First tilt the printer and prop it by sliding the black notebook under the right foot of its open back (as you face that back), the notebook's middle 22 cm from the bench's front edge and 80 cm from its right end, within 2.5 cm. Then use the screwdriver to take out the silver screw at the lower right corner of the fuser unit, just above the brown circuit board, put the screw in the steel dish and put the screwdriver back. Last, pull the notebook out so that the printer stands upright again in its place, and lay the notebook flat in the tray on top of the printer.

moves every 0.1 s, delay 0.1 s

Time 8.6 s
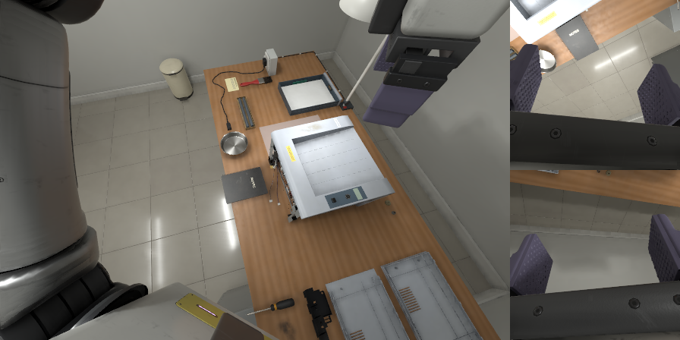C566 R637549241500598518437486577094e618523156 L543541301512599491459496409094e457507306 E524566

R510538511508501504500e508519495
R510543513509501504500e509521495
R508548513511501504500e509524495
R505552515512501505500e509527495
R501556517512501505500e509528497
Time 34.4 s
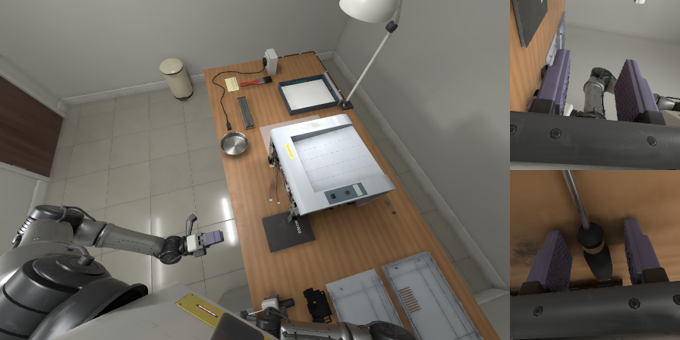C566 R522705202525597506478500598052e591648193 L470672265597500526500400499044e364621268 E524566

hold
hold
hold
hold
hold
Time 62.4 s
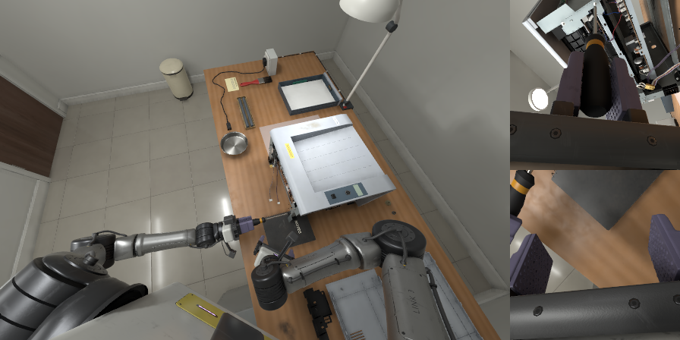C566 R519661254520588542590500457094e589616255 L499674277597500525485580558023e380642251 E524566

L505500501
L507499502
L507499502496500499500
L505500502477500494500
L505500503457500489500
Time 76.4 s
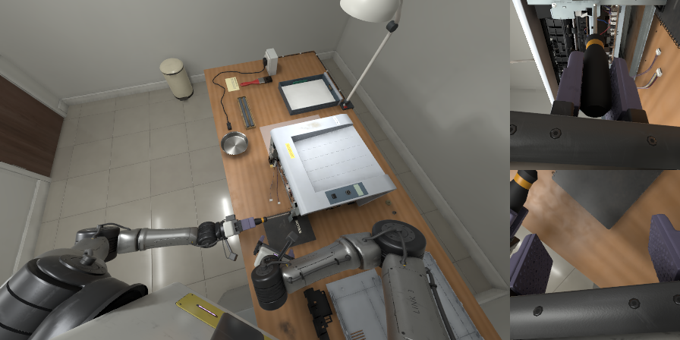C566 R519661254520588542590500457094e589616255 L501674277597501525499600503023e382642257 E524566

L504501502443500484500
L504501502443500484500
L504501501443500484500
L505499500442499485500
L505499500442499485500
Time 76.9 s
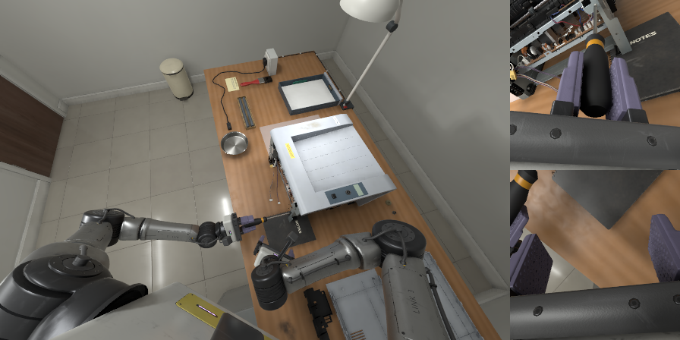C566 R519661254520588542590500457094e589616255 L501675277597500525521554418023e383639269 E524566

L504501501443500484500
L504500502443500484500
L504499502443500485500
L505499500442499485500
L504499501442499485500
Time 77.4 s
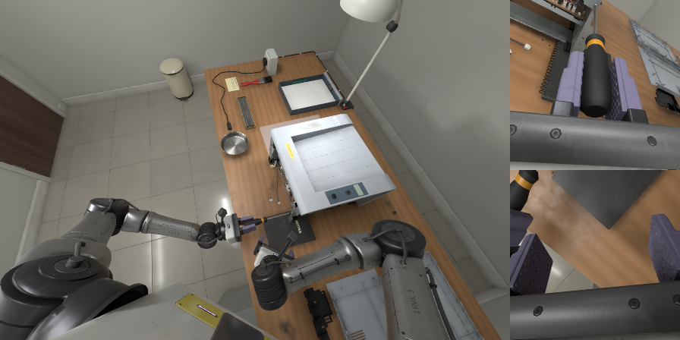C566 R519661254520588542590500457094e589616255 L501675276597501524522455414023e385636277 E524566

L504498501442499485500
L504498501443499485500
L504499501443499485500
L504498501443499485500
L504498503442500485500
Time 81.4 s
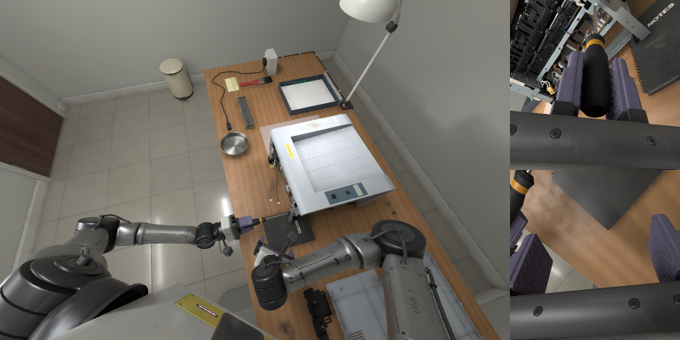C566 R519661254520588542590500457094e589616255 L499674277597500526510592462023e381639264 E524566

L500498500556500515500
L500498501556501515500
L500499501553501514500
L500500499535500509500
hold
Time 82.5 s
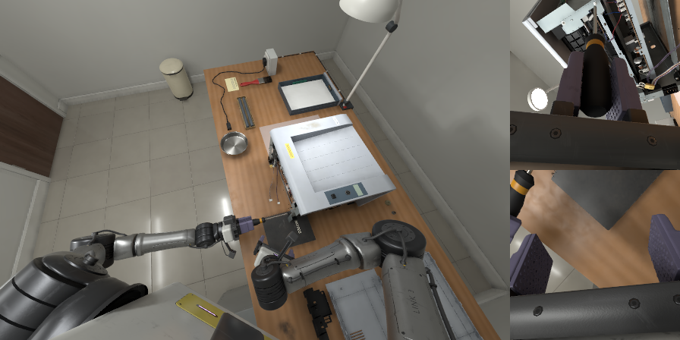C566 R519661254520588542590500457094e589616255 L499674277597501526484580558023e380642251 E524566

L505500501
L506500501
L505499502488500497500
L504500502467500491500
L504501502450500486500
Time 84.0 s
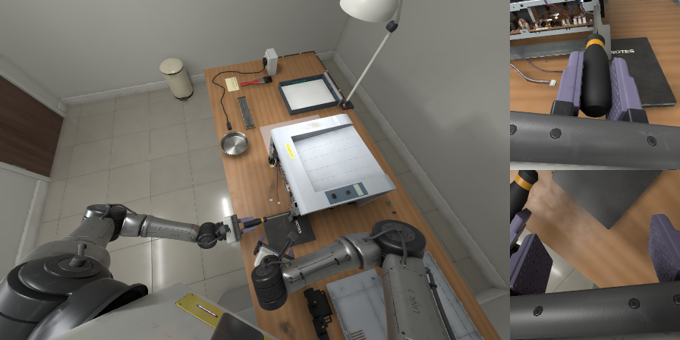C566 R519661254520588542590500457094e589616255 L501675277597500525525516404023e384637273 E524566

L504500500443499484500
L504498500443499485500
L504499502443500485500
L504498502442500485500
L504499501442499484500
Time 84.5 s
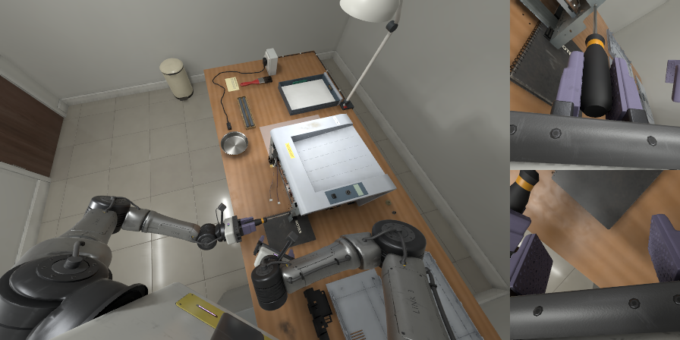C566 R519661254520588542590500457094e589616255 L501675276597501525517423439023e386636279 E524566

L504498501442499485500
L504498501443499485500
L504499503443500485500
L504499503443500485500
L504499503442500485500
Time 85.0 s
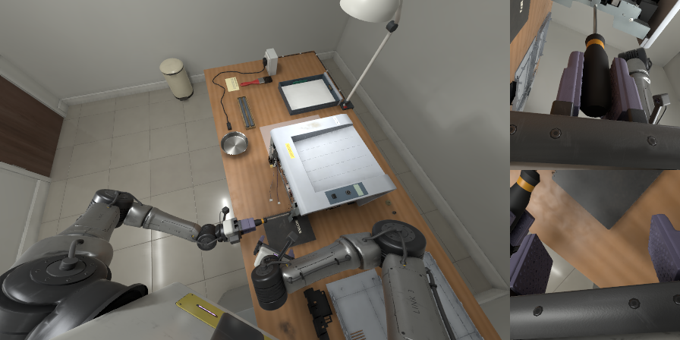C566 R519661254520588542590500457094e589616255 L501674276597500525491406534023e388634283 E524566

L504498503442500486500
L503498503443500486500
L504499503442500485500e505497510
L504499502442499485500e506498509
L504500503442500485500
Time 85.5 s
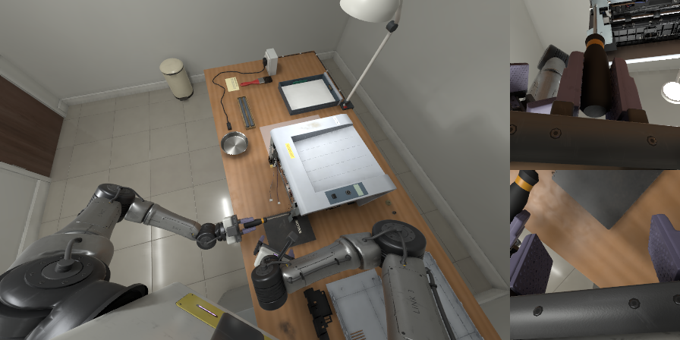C566 R519661254520588542590500457094e589616255 L501673276597500525475482595023e389632287 E524566

L501500502455500488500
L497500500476500494500
L495499499504500502500
L496499498532500509500
L498500498550500513500
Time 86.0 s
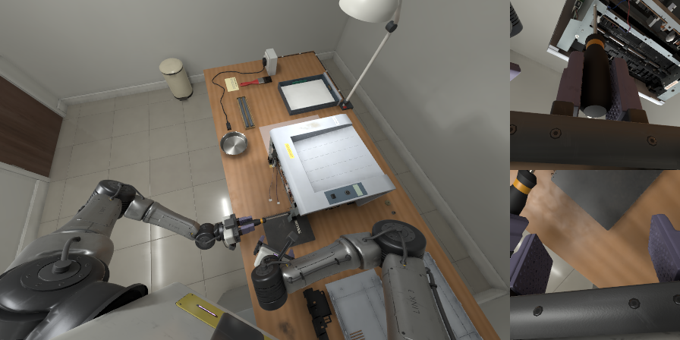C566 R519661254520588542590500457094e589616255 L499673276597501525476539589023e389631289 E524566

L500502498556500514500
L501501499557500515500
L500501499556500515500e498502495
L500500499556500515500
L500501501557501515500
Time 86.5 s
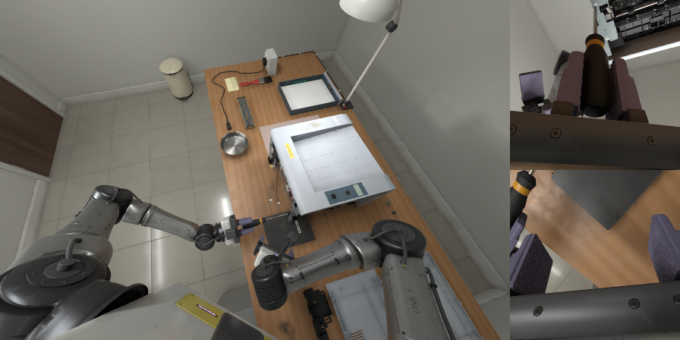C566 R519661254520588542590500457094e589616255 L499674276597500526479446581023e387632285 E524566

L501502499557500515500
L500502500557500515500
L500501499556500515500
L499501501557500515500
L499501501557500515500
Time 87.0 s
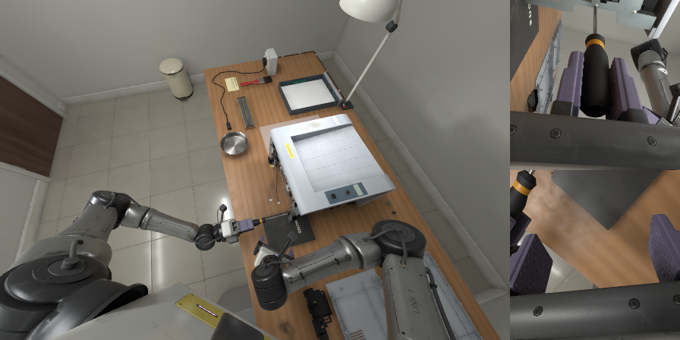C566 R519661254520588542590500457094e589616255 L499674275597501525502400496023e386634281 E524566

L500501501557500515500
L500500501556500515500
L499500502556501515500e497502492
L499500502557501515500
L500499502557500515500
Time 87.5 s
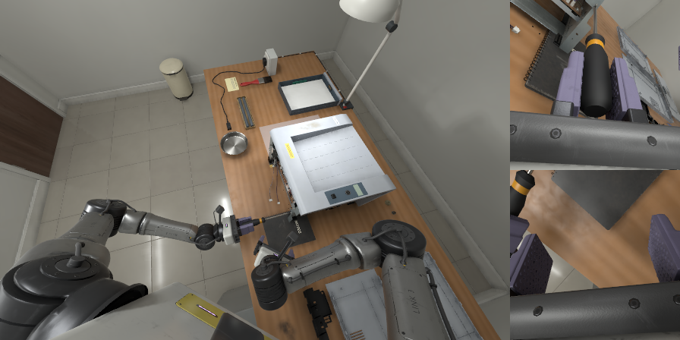C566 R519661254520588542590500457094e589616255 L499675276597501525523452415023e383636275 E524566

L500500501557500514500
L500499500557500515500
L499499501557500515500
L500498501556500515500
L500499500556500515500
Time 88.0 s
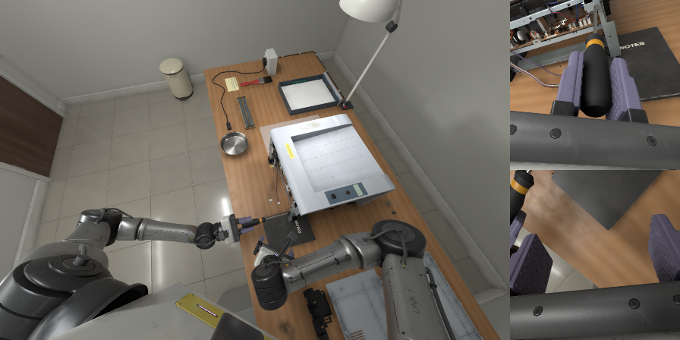C566 R519661254520588542590500457094e589616255 L499675277597500526522552417023e381638268 E524566

L500498500557500515500
L500498501557501515500
L500498501557501515500
L500499500556500514500
L500499499556500514500
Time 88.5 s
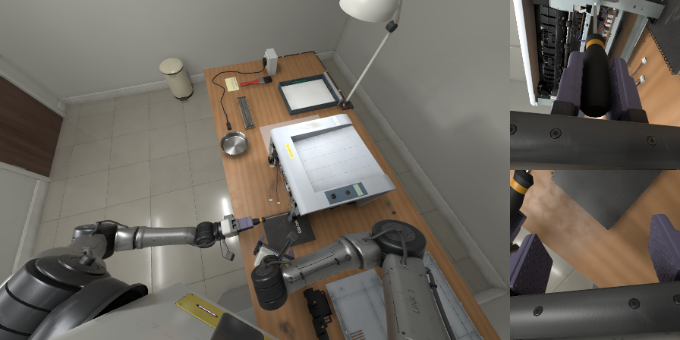C566 R519661254520588542590500457094e589616255 L499674277597501525499600502023e380640258 E524566

L500499499544500512500
L500499500523500506500
hold
hold
L500500500500500500500
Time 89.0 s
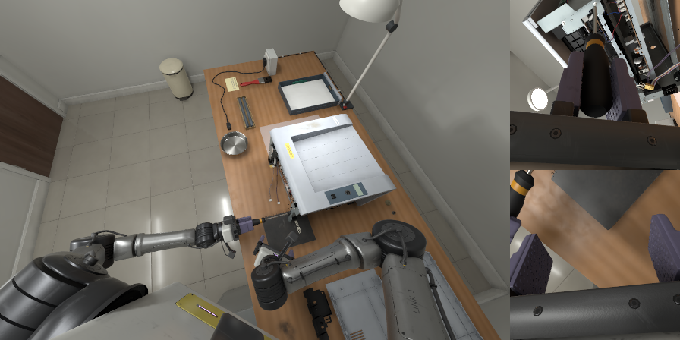C566 R519661254520588542590500457094e589616255 L499674277597500525485580558023e380642251 E524566

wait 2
L502500500
L504500501
L506500501
L507500502496500499500
L505500501478500494500
L504500502457500489500
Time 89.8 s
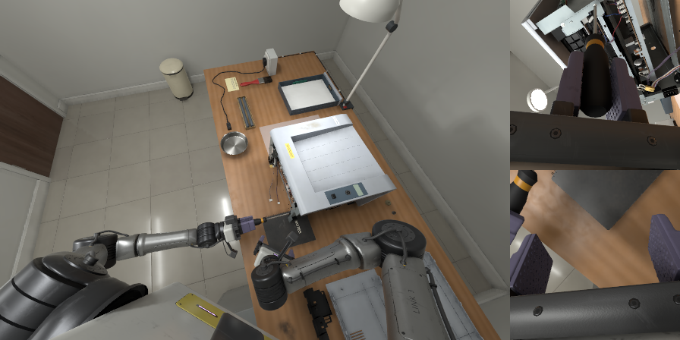C566 R519661254520588542590500457094e589616255 L500674277597500525485581557023e381643251 E524566

L504500502445500486500
L504501502443500485500
L504501502443500485500
L504501502443500485500
L504500502442500485500
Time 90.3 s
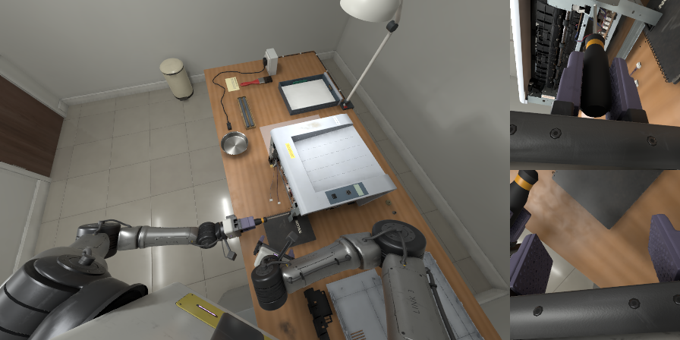C566 R519661254520588542590500457094e589616255 L500674277597501526506596474023e382641261 E524566

L504502501443500484500
L504502500443499484500
L504501501443500485500
L504500501442500485500
L504500501442500485500
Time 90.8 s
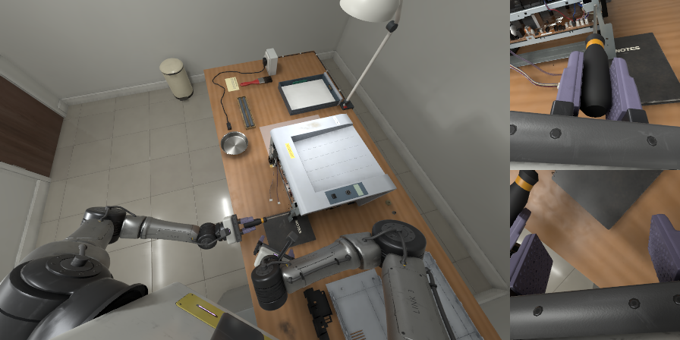C566 R519661254520588542590500457094e589616255 L500675277597500525525526406023e384638272 E524566

L504500501442500485500
L504498501442500486500
L504499501443500486500
L505500500443499485500
L504500500443499485500
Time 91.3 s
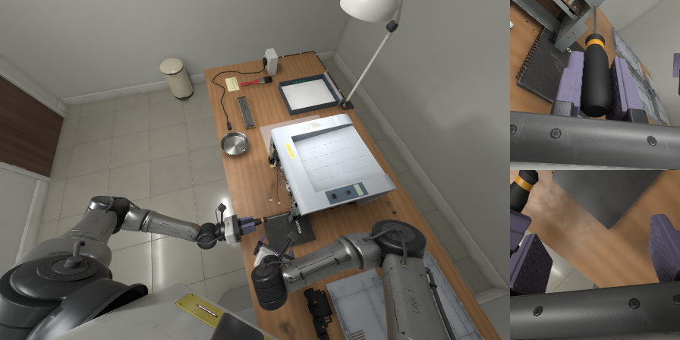C566 R519661254520588542590500457094e589616255 L501675276597500525518429431023e386636279 E524566

L504498502442500486500
L504497502442500486500
L504498502442500486500
L504499501442499485500
L504499502442500485500
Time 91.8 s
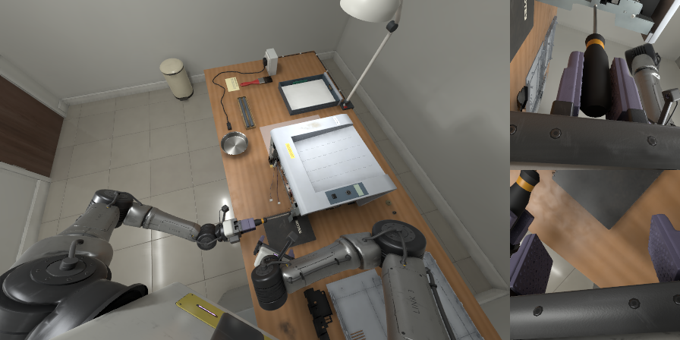C566 R519661254520588542590500457094e589616255 L501674276597500525494403524023e388634283 E524566

L504500502443500485500
L504498503443500486500
L504498503442500486500
L504500503442500485500e506496510
L504500503443500485500e507497510
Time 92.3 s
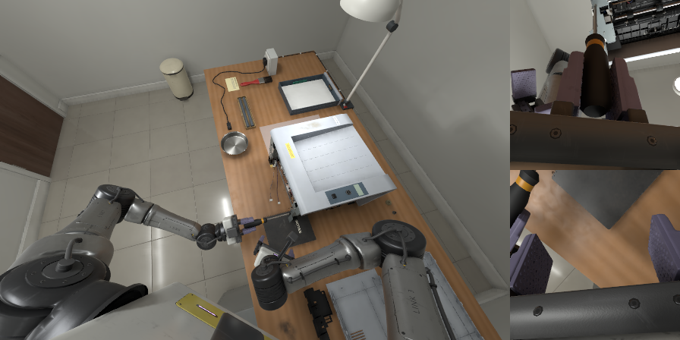C566 R519661254520588542590500457094e589616255 L501673276597500525476472593023e389633286 E524566

L503500502446500486500
L499500501465500491500
L496500499488500497500
L495499498519500506500
L497499498542500512500
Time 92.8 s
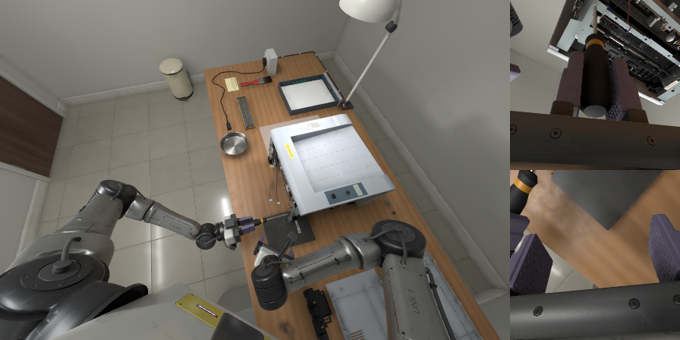C566 R519661254520588542590500457094e589616255 L500674276597500525477542588023e389631289 E524566

L499501498554500514500
L501502498556500514500
L501501499557500515500
L500501499557500515500e498502495
L500501499557500515500
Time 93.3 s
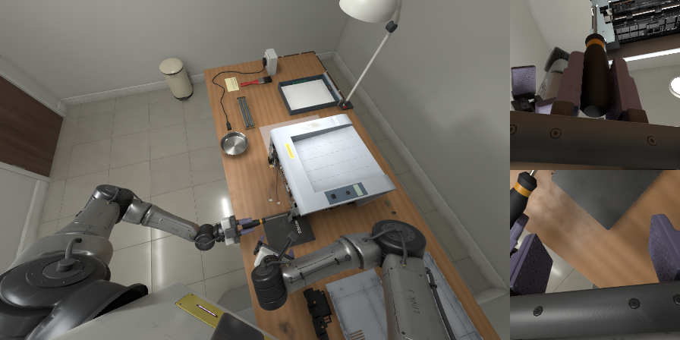C566 R519661254520588542590500457094e589616255 L499674275597500526477455586023e387633285 E524566

L500501500556500515500
L500502500557500515500
L499502500557500515500
L500501500557500515500
L500501501557500515500
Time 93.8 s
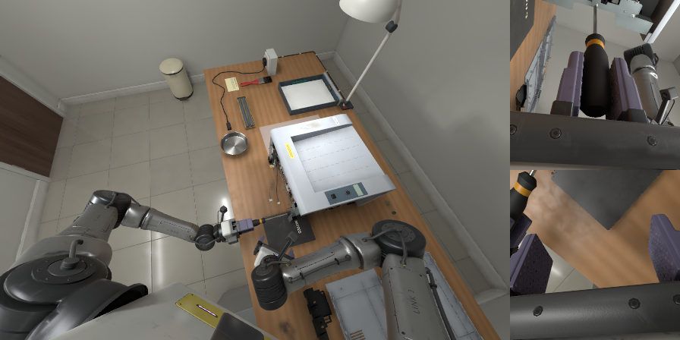C566 R519661254520588542590500457094e589616255 L499675275597500526499400506023e386634281 E524566

L500501501557500515500
L499501501556500515500
L500500501556500515500e496502492
L500500502557500515500
L500499502557500515500
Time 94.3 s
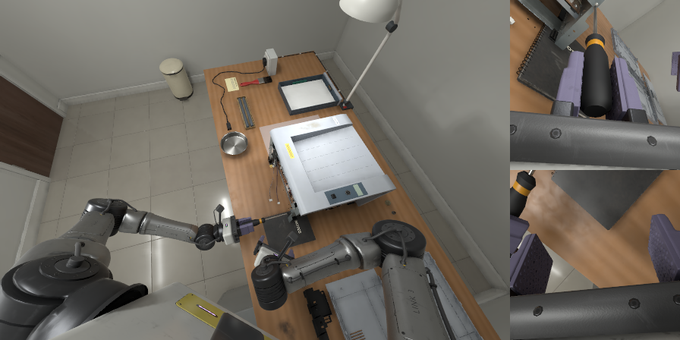C566 R519661254520588542590500457094e589616255 L499675276597500526521444420023e384636276 E524566

L499499501556500515500
L499499500556500515500
L499499502557501515500
L500499502557501515500
L500498501557500515500
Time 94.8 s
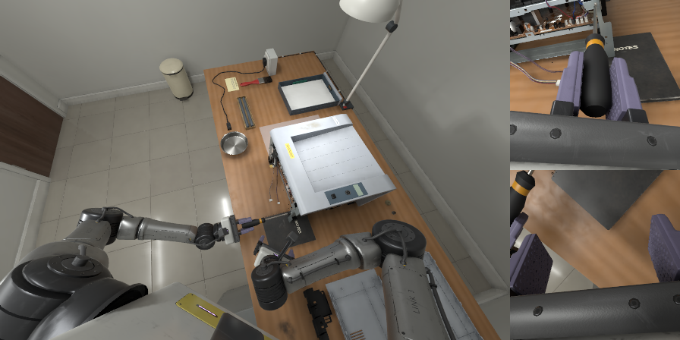C566 R519661254520588542590500457094e589616255 L499675276597500525523543412023e382637269 E524566

L500498500557500515500
L500498499557500515500
L500498500556500515500
L500500500556500514500
L500500499556500514500
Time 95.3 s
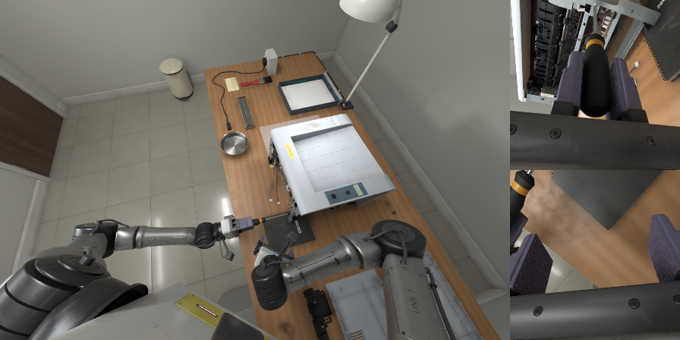C566 R519661254520588542590500457094e589616255 L499674277597501525502600491023e380640258 E524566

L500499499553500514500
L500498499534500510500
L500499500514500504500
hold
hold
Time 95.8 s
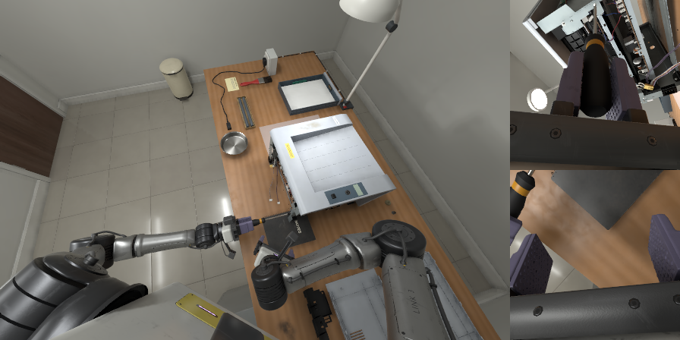C566 R519661254520588542590500457094e589616255 L499674276597501525484580558023e380642251 E524566

L502499500
L504499501
L506499502
L507499503496500499500
L505500502477500494500
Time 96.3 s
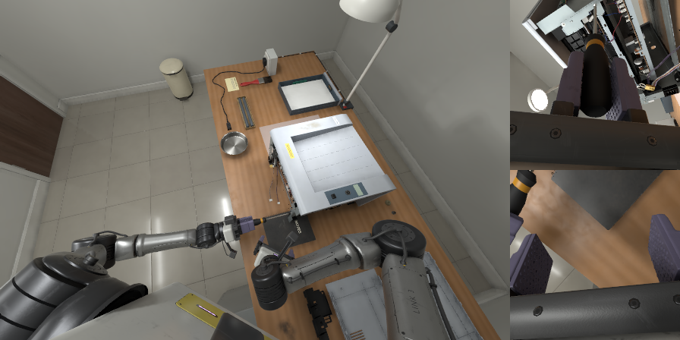C566 R519661254520588542590500457094e589616255 L500674277597501526484580558023e381643251 E524566

L504501502457500488500
L504501502446500485500
L504500502443500485500
L504500502442500485500
L504501502443500484500
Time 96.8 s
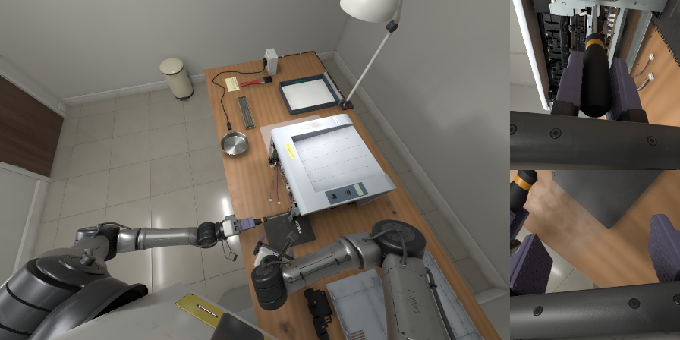C566 R519661254520588542590500457094e589616255 L500674277597501526504598483023e382640261 E524566

L504501502443500484500
L505501502443500484500
L505500502443500485500
L505500502443500485500
L505499500443499485500
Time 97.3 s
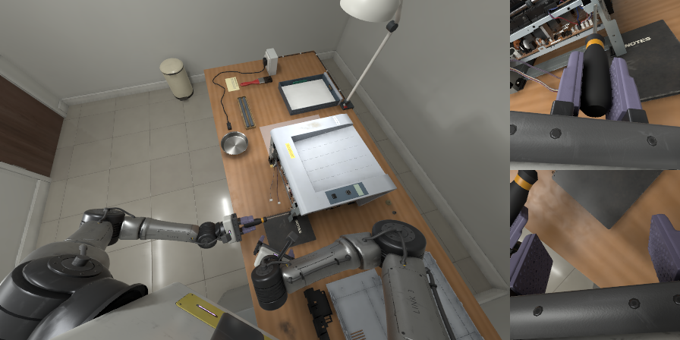C566 R519661254520588542590500457094e589616255 L500675277597501525522545413023e383638270 E524566

L505500500442499484500
L505500500442499484500
L504499502443500485500
L504499502443500485500
L505498501442499485500
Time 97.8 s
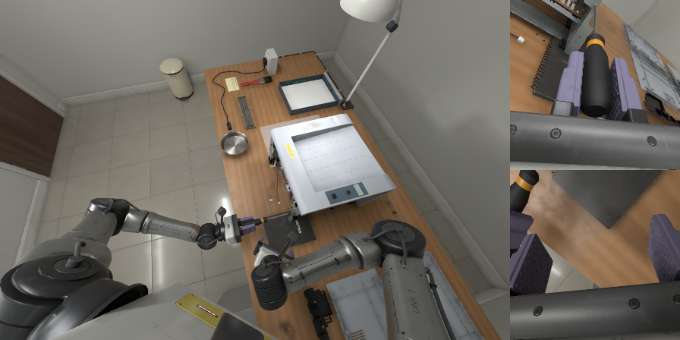C566 R519661254520588542590500457094e589616255 L501675276597500525521446419023e385636277 E524566

L505499501442499485500
L505498501442499485500
L504498502443499485500
L504499503442500485500
L504499503443500485500
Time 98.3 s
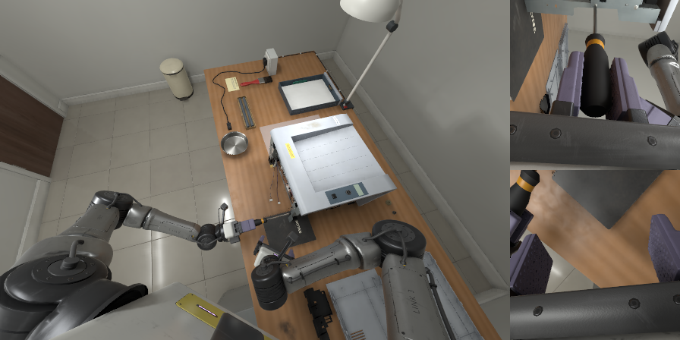C566 R519661254520588542590500457094e589616255 L501674275597500525499400504023e387635282 E524566

L504498503443500486500
L504498502442499486500
L504499502442499485500
L504499502442499485500
L504498504443500486500
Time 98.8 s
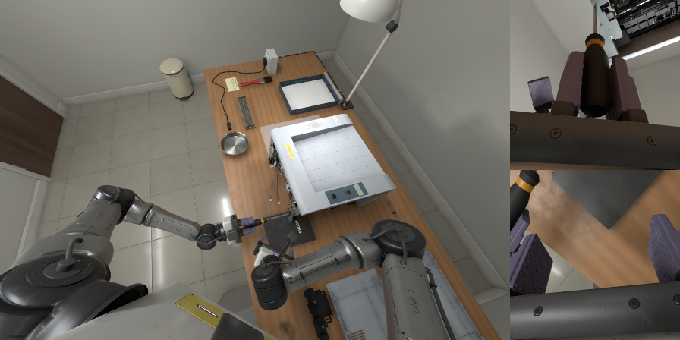C566 R519661254520588542590500457094e589616255 L501674276597500526477453585023e389633286 E524566

L504500503443500485500e506497510
L503500503446500486500
L500500502464500491500
L496499500489500498500
L495500499519500505500
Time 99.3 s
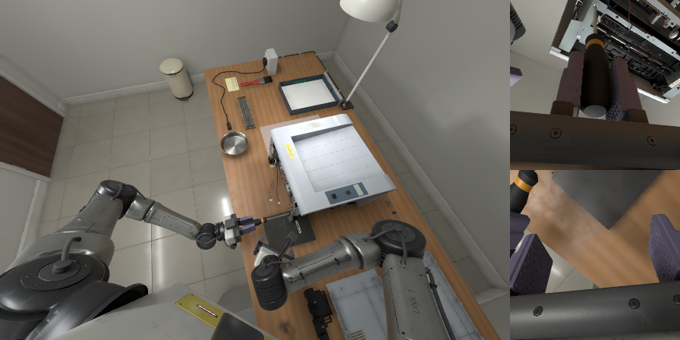C566 R519661254520588542590500457094e589616255 L500673276597500525477542588023e390631289 E524566

L497500497542500511500
L499501498554500514500
L501501498556500515500
L500501499557500515500
L500501499557500515500
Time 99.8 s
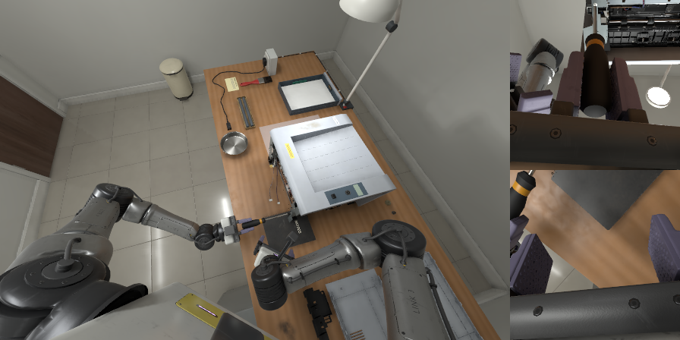C566 R519661254520588542590500457094e589616255 L499674276597500526475474593023e388632286 E524566

L499501501557501515500e498502495
L500502499557500515500
L500501500557500515500
L500501499557500515500
L500501501557500515500
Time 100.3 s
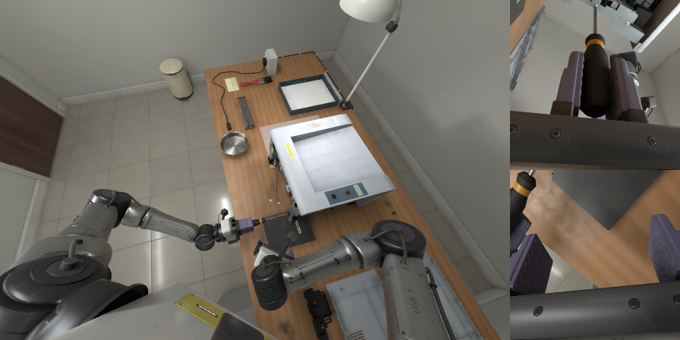C566 R519661254520588542590500457094e589616255 L499674275597500525494404526023e386634282 E524566

L500501501557500515500e498502493
L500501501556500515500
L500500501556500515500
L500501501557500515500
L500500500557500515500
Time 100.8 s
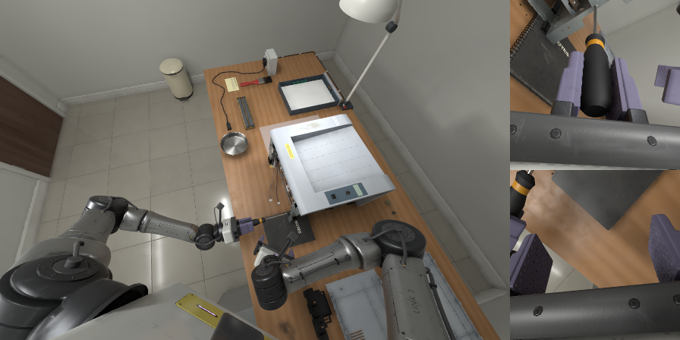C566 R519661254520588542590500457094e589616255 L499675276597501526518428433023e384635277 E524566

L500500501557500515500
L499499503557501515500
L499500503557501515500
L499499501557500515500
L500498500556500515500
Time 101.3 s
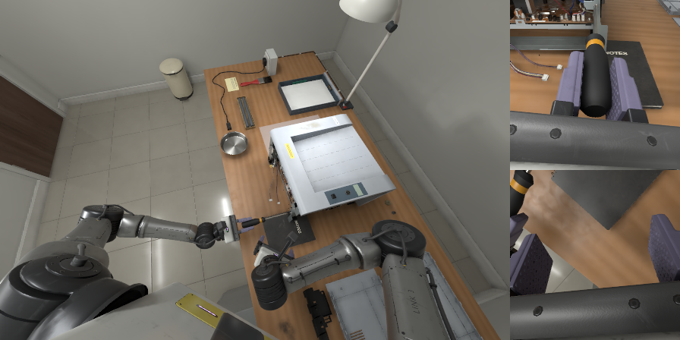C566 R519661254520588542590500457094e589616255 L499675277597500525524524406023e382637271 E524566

L500498500556500515500
L500500501556500514500
L500500500557500514500
L500498499556500515500
L500498499556500515500
